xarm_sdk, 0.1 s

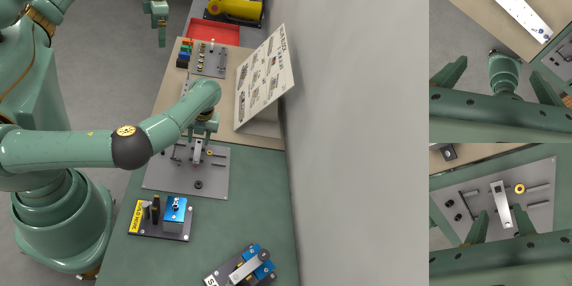R 584 -70 945, 0 0 -100, 96 -27 0, 44. L 466 240 1146, 0 0 -100, 17 -98 0, 110. Base. Camera 447 -652 1653, 20 61 -76, 98 -16 13
right.set_servo_cartesian([583.5, -70.3, 944.8, -180.0, 0.1, 74.4])
right.set_gripper_position(339)
left.set_servo_cartesian([466.0, 240.1, 1146.3, 179.9, 0.1, 10.0])
left.set_gripper_position(850)
base.move(0.0, 0.0, 0.0)

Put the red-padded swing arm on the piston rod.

right.set_servo_cartesian([585.5, -67.8, 932.1, -180.3, -0.1, 75.7])
left.set_servo_cartesian([465.8, 239.8, 1146.4, 179.8, 0.1, 10.0])
base.move(0.0, -0.1, 0.0)
